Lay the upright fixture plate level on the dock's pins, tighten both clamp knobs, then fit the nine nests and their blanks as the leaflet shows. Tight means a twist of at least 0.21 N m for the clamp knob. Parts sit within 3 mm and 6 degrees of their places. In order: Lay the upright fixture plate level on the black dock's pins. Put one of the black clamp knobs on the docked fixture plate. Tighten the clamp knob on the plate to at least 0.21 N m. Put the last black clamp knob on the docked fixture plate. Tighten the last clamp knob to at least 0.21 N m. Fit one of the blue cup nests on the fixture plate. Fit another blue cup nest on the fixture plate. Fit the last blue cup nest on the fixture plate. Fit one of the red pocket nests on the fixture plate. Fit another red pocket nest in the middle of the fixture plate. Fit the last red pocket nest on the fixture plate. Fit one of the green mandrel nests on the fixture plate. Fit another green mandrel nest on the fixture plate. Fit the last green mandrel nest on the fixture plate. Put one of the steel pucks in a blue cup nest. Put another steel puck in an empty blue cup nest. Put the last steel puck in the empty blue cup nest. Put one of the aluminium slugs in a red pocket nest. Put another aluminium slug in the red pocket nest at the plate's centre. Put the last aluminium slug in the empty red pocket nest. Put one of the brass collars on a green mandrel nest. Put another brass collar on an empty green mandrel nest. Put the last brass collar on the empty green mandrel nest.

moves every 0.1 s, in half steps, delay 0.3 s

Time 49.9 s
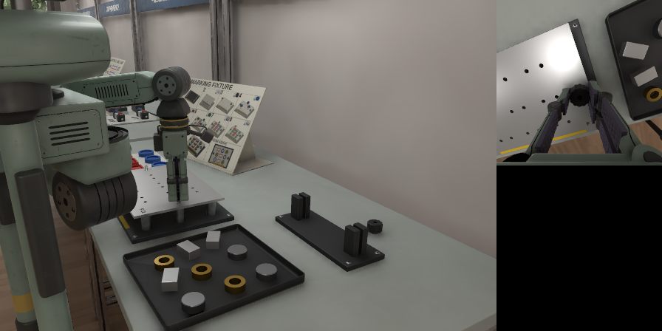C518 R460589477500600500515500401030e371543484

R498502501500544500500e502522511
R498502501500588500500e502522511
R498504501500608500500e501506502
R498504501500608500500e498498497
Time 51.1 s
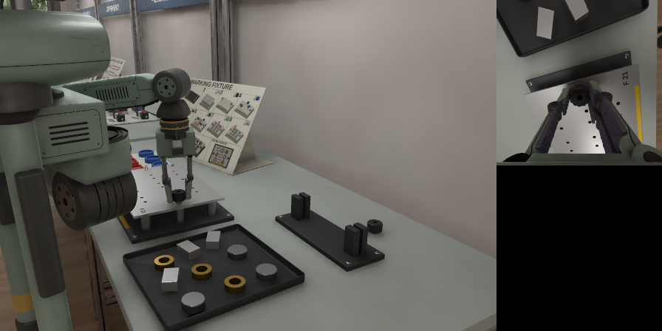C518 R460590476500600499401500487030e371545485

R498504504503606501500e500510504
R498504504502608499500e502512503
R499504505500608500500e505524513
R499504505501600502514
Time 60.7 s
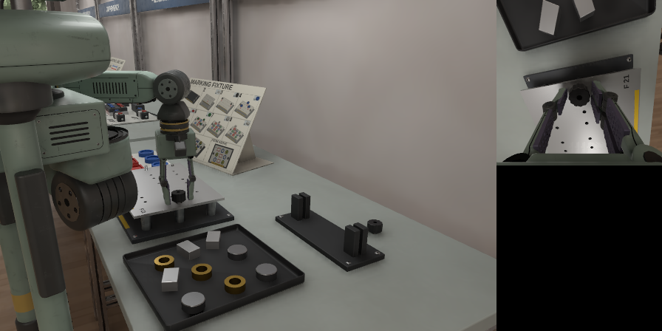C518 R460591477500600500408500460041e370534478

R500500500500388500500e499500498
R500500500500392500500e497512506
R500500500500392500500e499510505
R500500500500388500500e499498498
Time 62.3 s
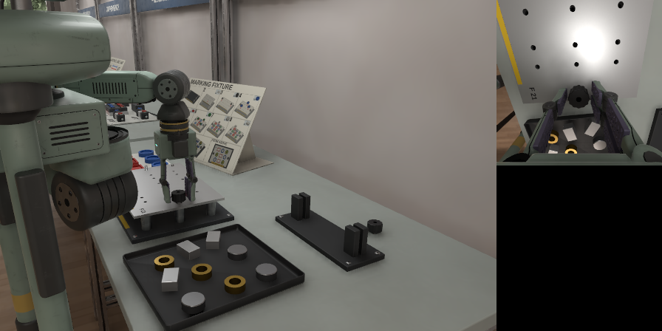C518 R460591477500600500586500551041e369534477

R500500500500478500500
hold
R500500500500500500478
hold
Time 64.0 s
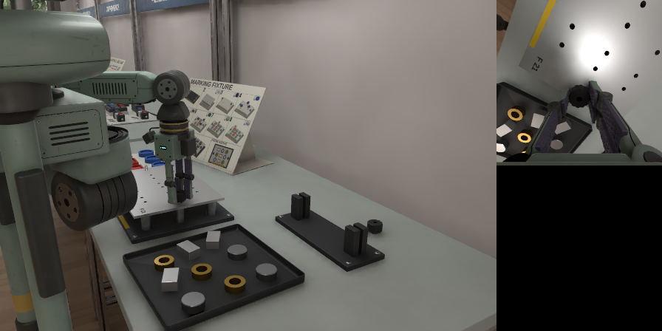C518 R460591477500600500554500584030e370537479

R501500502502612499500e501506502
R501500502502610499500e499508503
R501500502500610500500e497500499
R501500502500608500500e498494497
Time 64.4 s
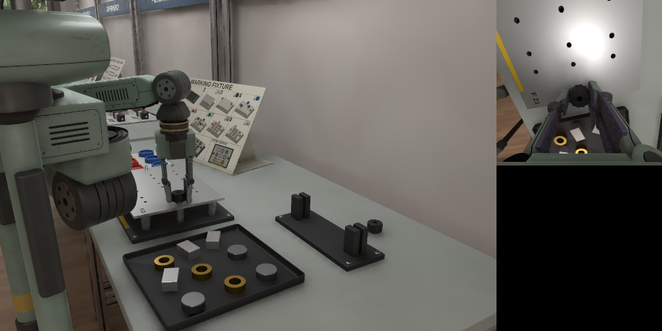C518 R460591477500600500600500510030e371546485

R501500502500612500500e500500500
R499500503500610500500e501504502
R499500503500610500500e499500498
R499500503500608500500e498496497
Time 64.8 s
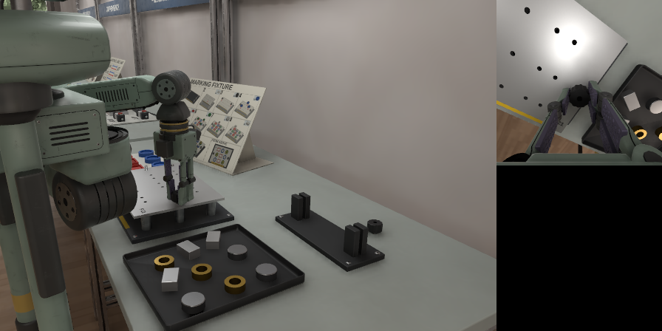C518 R460591477500600500581500441030e371546485

R499500503500610500500e500502500
R499500503500608500500e501502502
R499500503500608500500e500500500
R499500503500610500500e499496498
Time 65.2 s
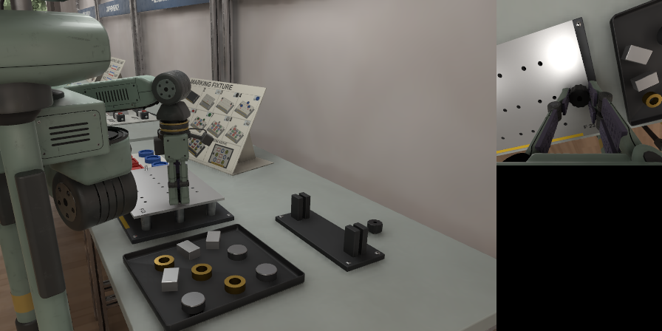C518 R460591477500600500512500401030e371546485

R499500503500608500500e500500500
R499500503501610502500e502500503
R499500503501610502500e498498501
R498500504502610499500e497498495
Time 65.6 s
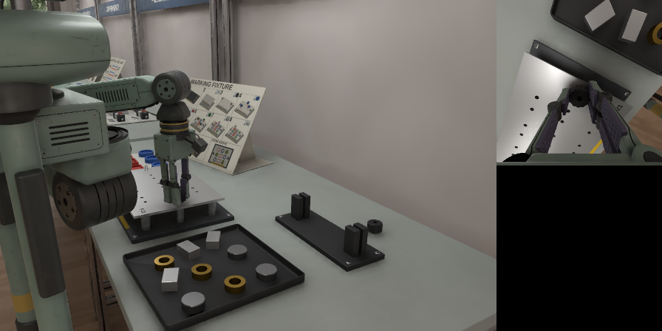C518 R460591477500600499436500423030e371546485

R498500504502610499500e502502499
R498500504503610501500e501502502
R499500503503608501500e499494498
R499500503500610500500e498494497
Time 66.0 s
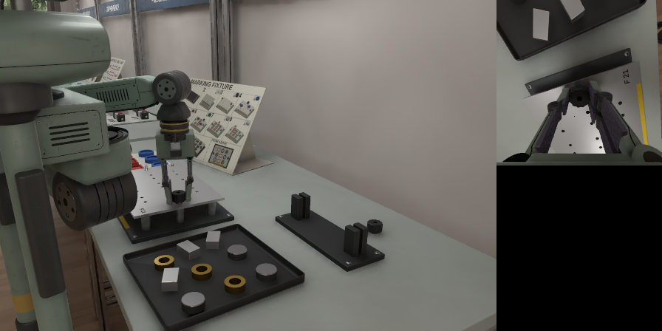C518 R460591476500600499400500494030e371547485

R498500504500610500500e503512505
R498500504502610499500e511538519
R500500504502600499514
R500500504502566499511
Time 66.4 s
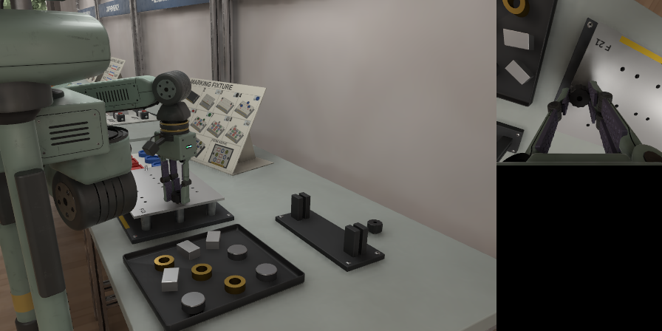C518 R460591476500600499435500576030e372547486

hold
hold
R499500498501492502500
R499500498500454500500e490468483
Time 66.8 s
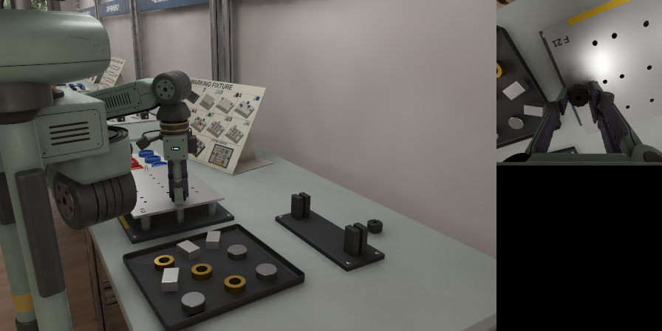C518 R460591477500600500487500599037e374555490

R500500500500414500500
R500500500500396500500e480432461
R500500500500390500500
R500500500499388498500e486430452
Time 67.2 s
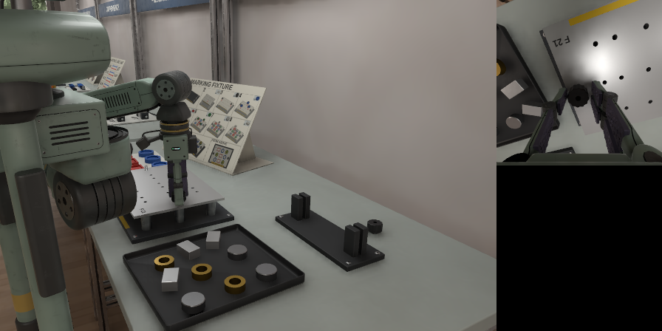C518 R460591477500600500474500597041e373553489

R500498500499390498500e492452466
R500498500499392498500e496478481
R500500500500390500500e498492492
R500500500500390500500e499500498
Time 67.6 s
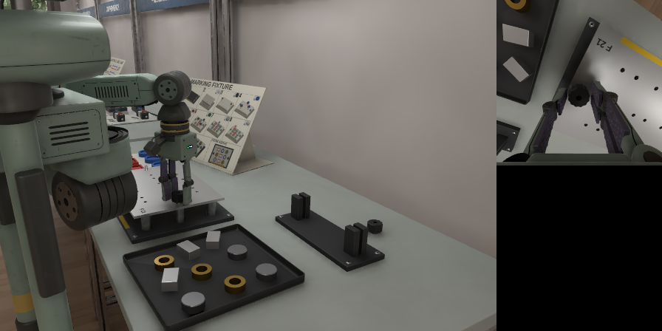C518 R460591477499600500413499549041e370538480

R500500500500392500500e497504502
R500500500502390499500e498496497
R500500500500392500500e497494495
R500500500500390500500e498502501
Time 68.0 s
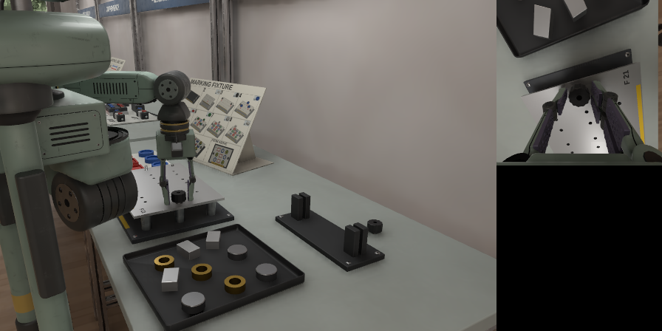C518 R460591477500600500408500460041e370534478

R500500500500390500500e500512507
R500500500500392500500e499510505
R500500500500390500500e499500498
R500500500500390500500e500494496
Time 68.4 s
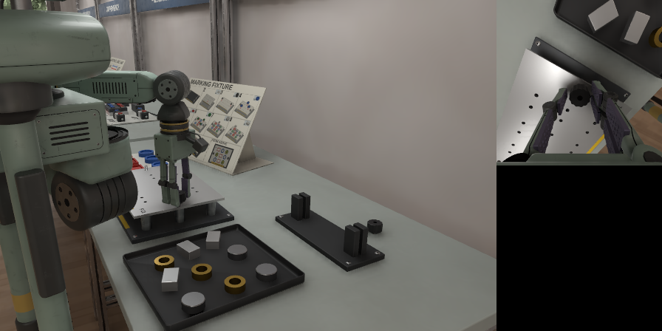C518 R460591477500600500457500410041e369534477

R500500500500390500500e499498498
R500500500500392500500e498502501
R500500500500392500500e499496498
R500500500500390500500e500492496
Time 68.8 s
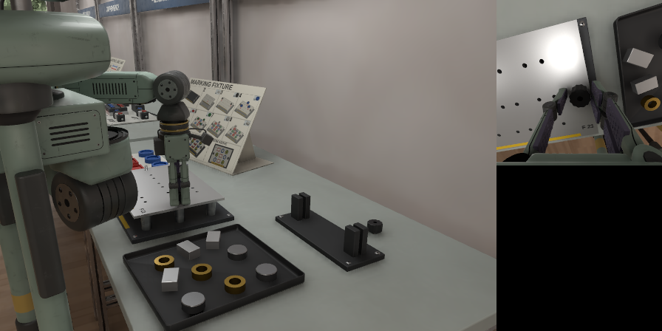C518 R460591477500600500537500407041e369534477

R500500500500390500500e500500500
R500500500500392500500e501510506
R500500500500392500500e501508506
R500500500500392500500e500498500
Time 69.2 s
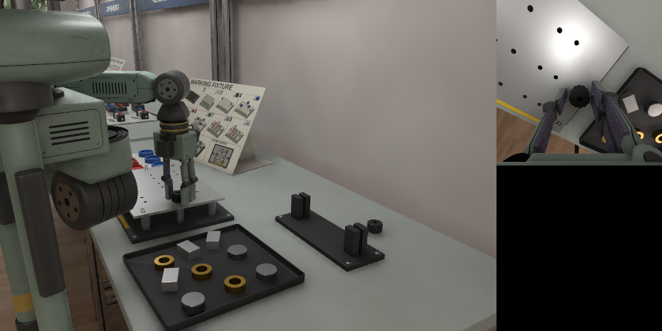C518 R460591477500600500596500473041e369534477

R500500500500390500500e500492496
R500500500500392500500e500490493
R500500500500400500500e500484488
R500500500500436500500
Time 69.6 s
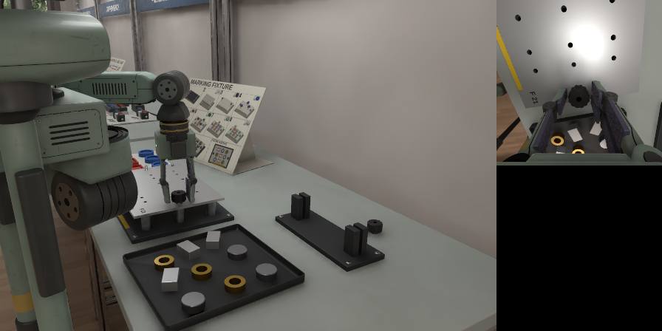C518 R460591477500600500591500542041e369534478

R500500500500474500500
hold
R500500500500500500478
R500500500500502500500
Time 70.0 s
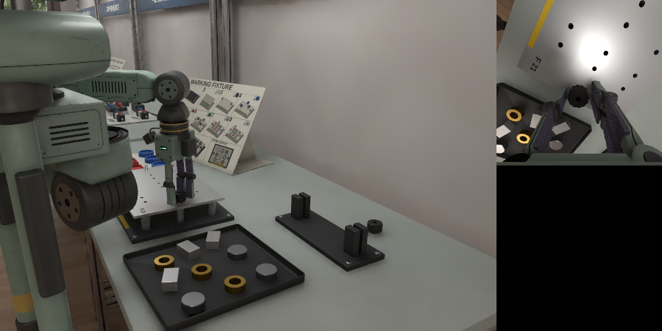C518 R460591477500600500543500590041e369531475

hold
hold
hold
hold
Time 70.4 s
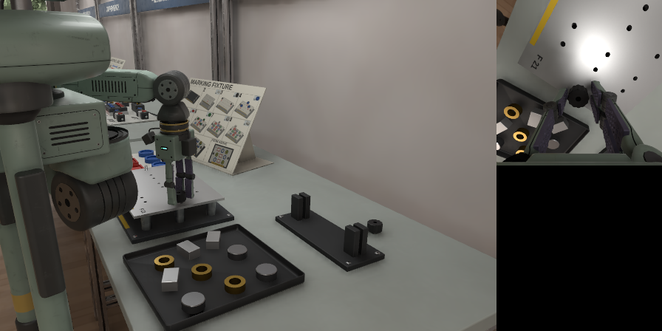C518 R460591477500600500543500591037e369531475

hold
hold
hold
hold
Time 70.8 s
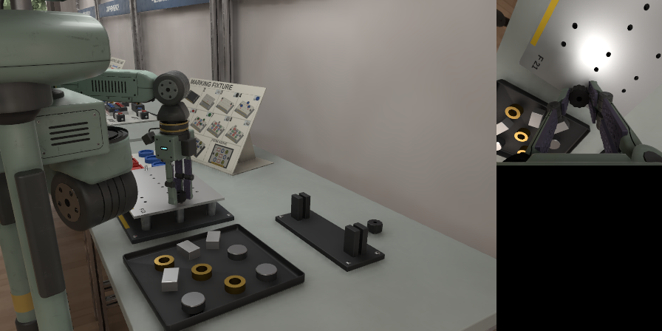C518 R460591477500600500543500590031e369531475

R501500502500546500500e501534525
R501500502500590500500
R501500502500608500500
R501500502500608500500
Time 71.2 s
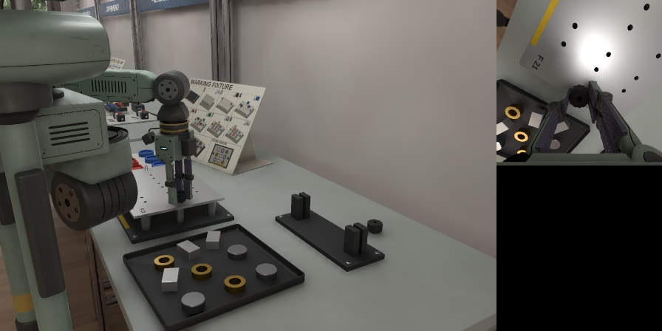C518 R460591477500600500546500589031e369531475

R501500502500610500500e508542525
R501500502500608500500e502514508
R501500502500608500500e503508505
R499500503500610500500e501504502
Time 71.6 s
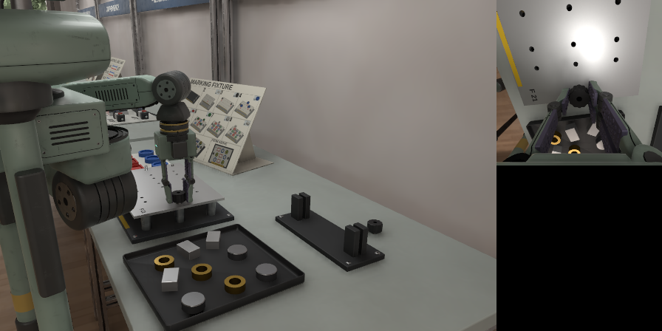C518 R460591477500600500596500528031e371545484

R498500501500610500500e498498497
R498500501500608500500e497496495
R498500501500610500500e500502500
R498500501500612500500e498504501
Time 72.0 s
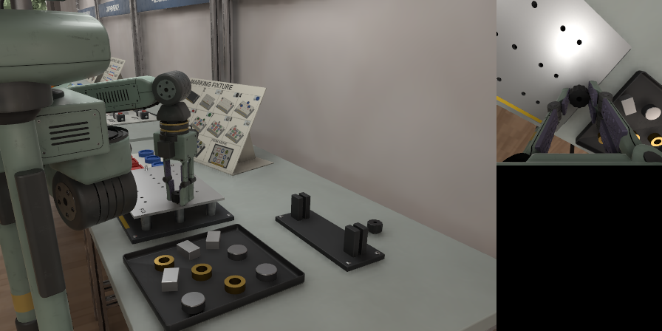C518 R460591477500600500586500450031e372547486

R499500503500608500500e496498498
R499500503500608500500e495496496
R499500503500610500500e497500499
R498500504500608500500e500502500
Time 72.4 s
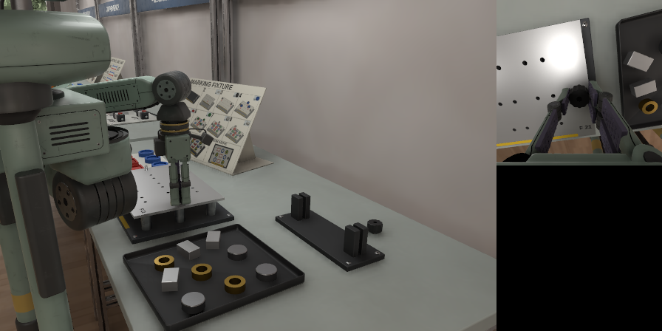C518 R460591477500600500522500403031e372547486

R498500504500608500500e499498498
R498500504501610502500e498492497
R498500504503608501500e499498498
R498500504503610501500e501504502
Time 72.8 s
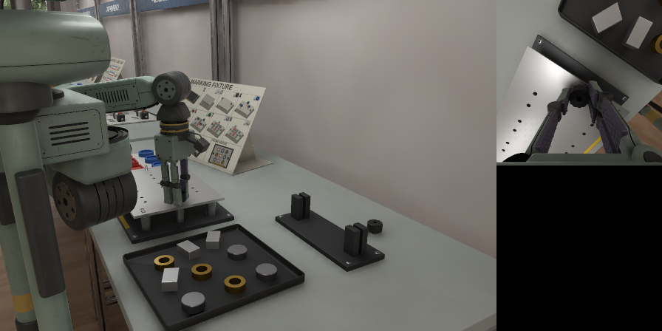C518 R460591476500600499444500417031e371547485

R498500504500610500500e498496497
R500500504500612500500e498492497
R500500504503608501500e501498502
R500500504503608501500e502500503
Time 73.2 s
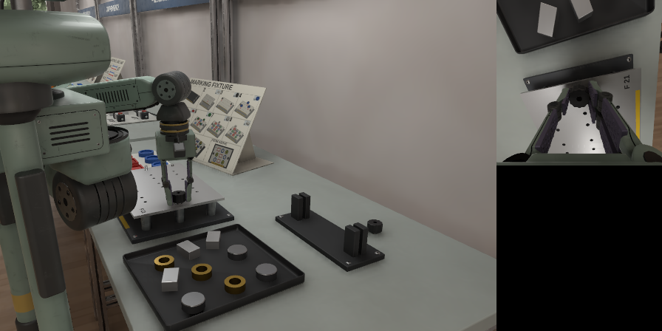C518 R460591476500600499401500484030e371547486

R500500504503608501500e502494499
R499500503503608501500e505514509
R499500503502610499500
R499500503502600499515e520558530
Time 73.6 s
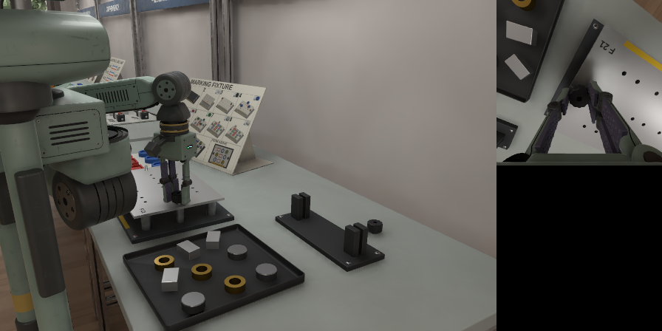C518 R460591476500600499427500569030e371547486

R499500503503562501510
R499500503501524502500
R500500500500504500500
R500500500500492500500
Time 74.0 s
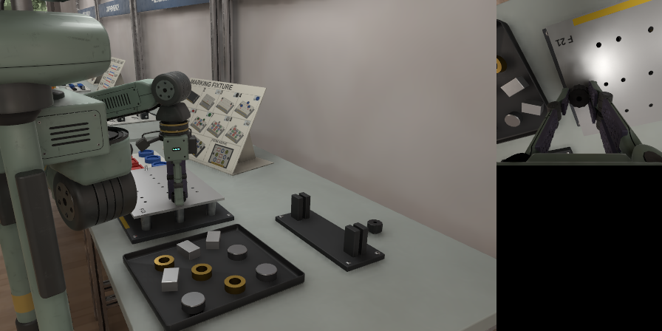C518 R460591477500600500484500599033e374555490

R500500500500454500500
R500500500500414500500e480444470
R500500500500396500500
R500500500500392500500e482428457
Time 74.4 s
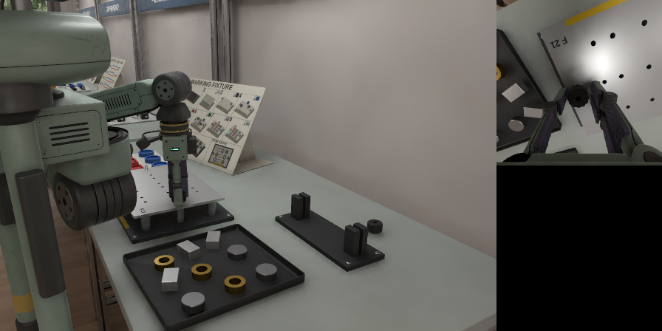C518 R460591477500600500482500598040e374556491

R500500500500390500500
R500500500502390499500
R500498500501388497500e496466473
R500498500499392498500e497498495
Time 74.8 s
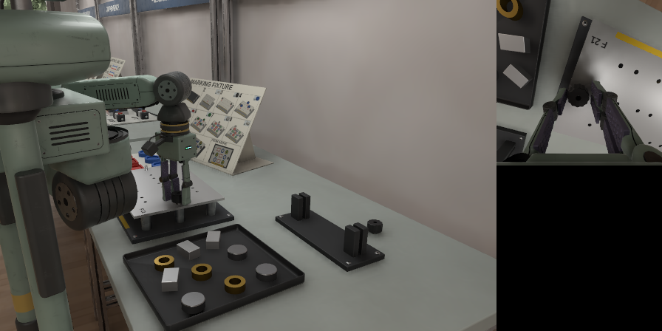C518 R460591477499600500413499550040e370539481

R500500500499392498500e498508501
R500502500500394500500e499500498
R500500500500390500500e498496497
R500500500500388500500e500500500
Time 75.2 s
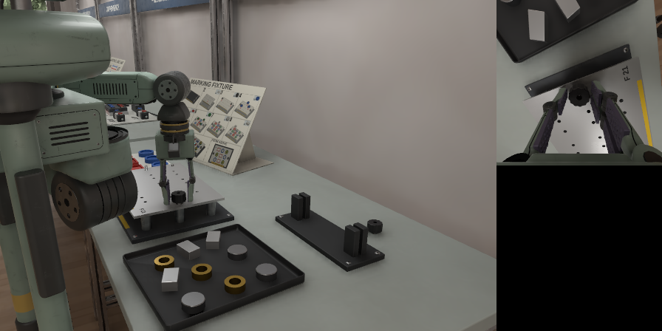C518 R460591477500600499405500470040e370535478

R500500500500392500500e498502501
R500500500500392500500e498498497
R500500500500390500500e500502500
R500500500500392500500e499506503
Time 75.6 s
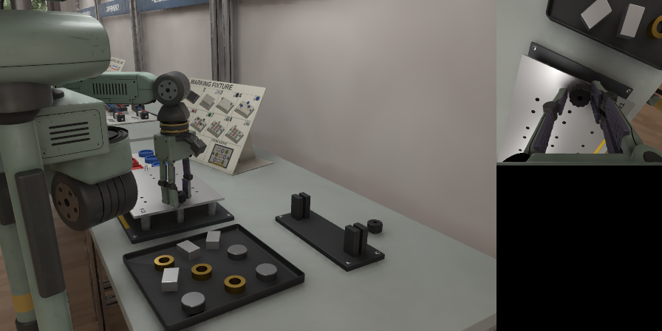C518 R460591477500600499457499410040e369534478

R500500500500392500500e500506504
R500500500500390500500e499502503
R500500500500390500500e499496498
R500500500500390500500e500494496
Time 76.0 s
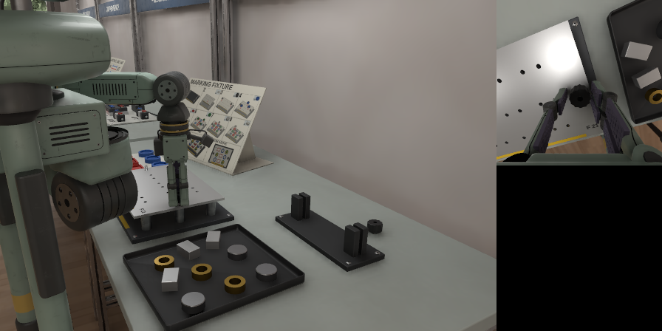C518 R460591477500600499526499403040e369535478

R500500500500390500500e502500499
R500500500500392500500e501502502
R500500500500390500500e501496497
R500500500500392500500e502492496
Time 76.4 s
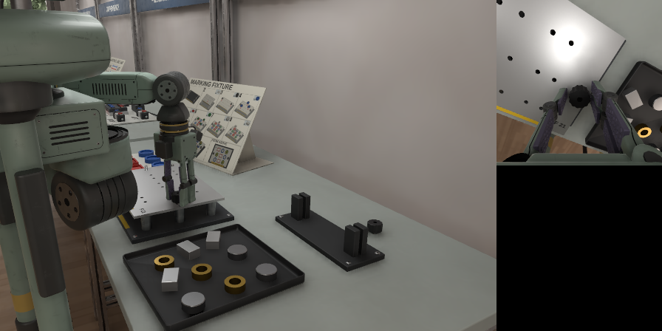C518 R460591477500600500588500453040e369534477

R500500500500392500500e501500502
R500500500500390500500e502510508
R500500500500392500500e499498498
R500500500500398500500e501492495
